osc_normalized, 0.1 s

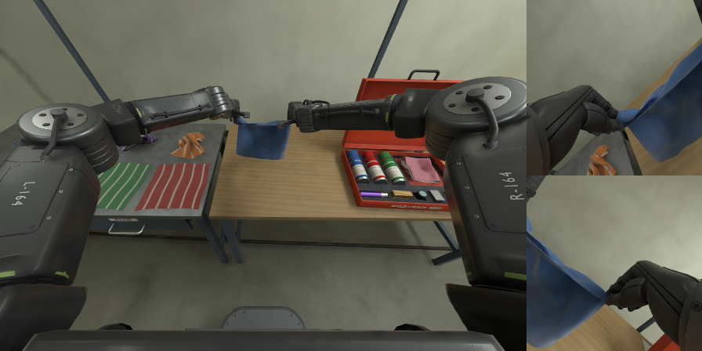R 735 -102 266, 47 4 -88, 88 8 47, 0, tips 11 35 106, 17 44 106, 3 41 105, -10 38 102, -23 40 92. L 736 102 267, 31 -3 -95, -95 9 -31, 0, tips 11 -33 106, 17 -42 106, 4 -41 107, -10 -38 102, -24 -40 92. Base. Head 0 49. Camera 134 0 635, 66 0 -75, 0 -100 0

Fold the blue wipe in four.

[-0.019, -0.004, -0.042, 0.000, 0.000, 0.000, 0.99, 0.000, 0.000, 0.000, 0.000, 0.000, 0.000, 0.000, 0.000, 0.000, 0.000, 0.000, 0.000, 0.000, 0.000, 0.000, -0.018, -0.003, -0.040, 0.000, 0.010, -0.007, 1.00, 0.000, 0.000, 0.000, 0.000, 0.000, 0.000, 0.000, 0.000, 0.000, 0.000, 0.000, 0.000, 0.000, 0.000, 0.000, 0.000, 0.000, 0.000, 0.000, 0.000]
